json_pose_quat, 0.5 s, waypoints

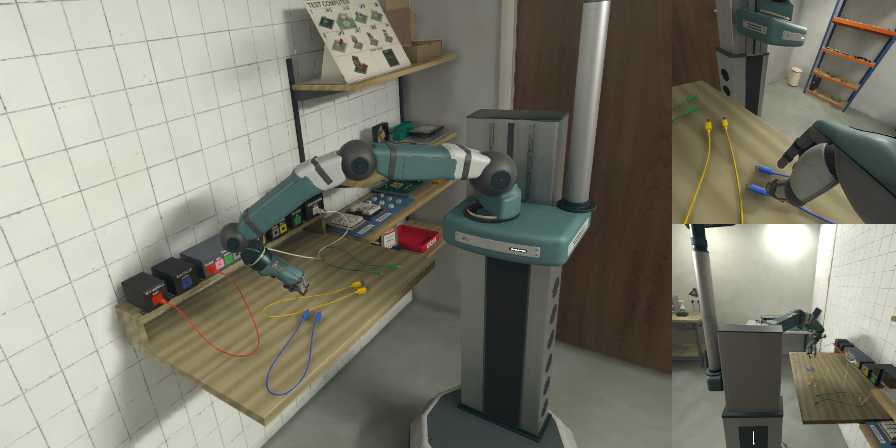R 403 -398 909, -38 -19 -90, -20 97 -12, 10, tips 15 29 124, 15 65 126, 6 44 74. Base. Camera 1175 437 1589, -69 -60 -40, -62 78 -11
{"arm": {"position": [0.403, -0.398, 0.909], "rotation": [0.203, 0.085, -0.972, 0.080], "gripper": 0.010, "thumb": [0.015, 0.029, 0.124], "index": [0.015, 0.065, 0.126], "middle": [0.006, 0.044, 0.074]}, "base": [0.000, 0.000, 0.000]}

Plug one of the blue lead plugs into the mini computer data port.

{"arm": {"position": [0.409, -0.394, 0.863], "rotation": [0.199, 0.092, -0.972, 0.083], "gripper": 0.011, "thumb": [0.015, 0.028, 0.125]}}
